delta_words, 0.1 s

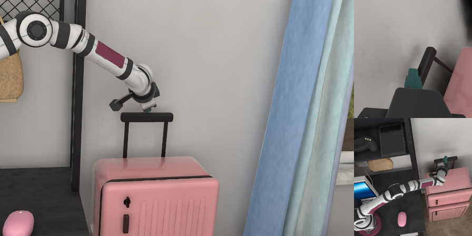R -56 344 1327, 7 52 85, 49 72 -48, 0. Camera 541, 2 27 96, 100 -9 0

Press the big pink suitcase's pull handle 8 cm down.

R down 23 near 1 tipnear 1 open 1
